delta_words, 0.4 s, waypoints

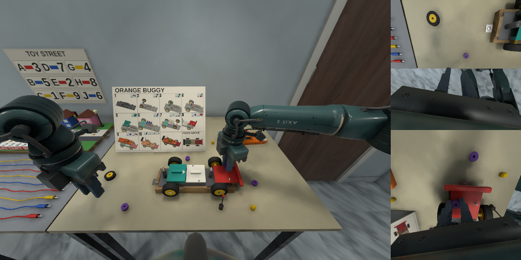R 115 377 315, 0 100 0, 28 0 -96, 19. L -259 313 182, 1 100 0, 98 -1 -22, 25. Base. Head 0 35. Camera 441, 0 57 82, 100 0 0

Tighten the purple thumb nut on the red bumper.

R right 0 cw 5 close 8 L right 0 E501500
